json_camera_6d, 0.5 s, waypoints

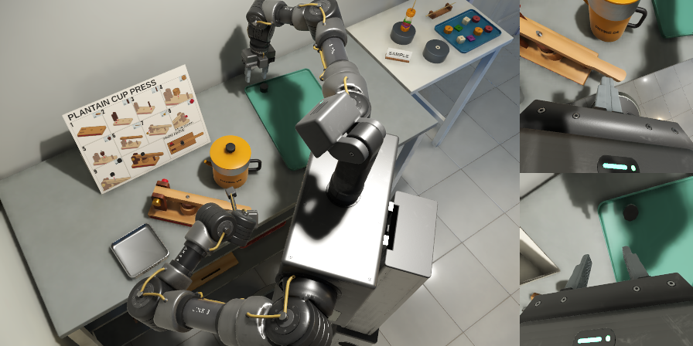R -15 -351 1749, -10 60 79, 90 -28 33, 54. L -68 120 1431, -7 -10 99, 100 0 7, 0. Base. Camera 1435, 5 -53 -85
{"right": {"position": [-0.015, -0.351, 1.749], "rotation": [-0.414, -0.748, 0.519, 0.905, -0.276, 0.325], "gripper": 0.054}, "left": {"position": [-0.068, 0.120, 1.431], "rotation": [0.005, -0.995, -0.104, 0.998, -0.002, 0.070], "gripper": 0.000}, "base": [0.000, 0.000, 0.000]}

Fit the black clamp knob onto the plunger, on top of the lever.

{"right": {"position": [0.021, -0.369, 1.821], "rotation": [-0.482, -0.756, 0.443, 0.875, -0.387, 0.291], "gripper": 0.054}, "left": {"position": [-0.069, 0.120, 1.431], "rotation": [0.004, -0.994, -0.105, 0.998, -0.003, 0.069], "gripper": 0.000}, "base": [0.000, 0.000, 0.000]}
